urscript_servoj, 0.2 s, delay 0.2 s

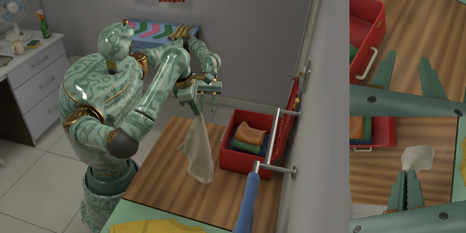R joints 125 31 -65 94 -133 139 5, 512 -127 387, 28 15 -95, 20 -98 -10, 3. L joints 107 63 -86 120 -83 63 -46, 482 135 203, 12 -70 -70, -99 -17 0, 36. Torso joints 212. Base. Camera 752 -948 1026, -29 74 -61, 94 34 -4
servoj([2.1823, 0.5424, -1.1390, 1.6492, -2.3212, 2.4327, 0.0804]) # right
rq_move(249) # right
servoj([1.8720, 1.0954, -1.4983, 2.0889, -1.4414, 1.1048, -0.7982]) # left
rq_move(173) # left
set_torso([0.212])
set_base([0.000, 0.000, 0.0000])

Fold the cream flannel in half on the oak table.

servoj([2.1978, 0.5309, -1.1721, 1.6169, -2.3098, 2.4425, 0.3084]) # right
rq_move(254) # right
servoj([1.8257, 1.1014, -1.4916, 2.1335, -1.4473, 0.9962, -0.7193]) # left
set_torso([0.214])
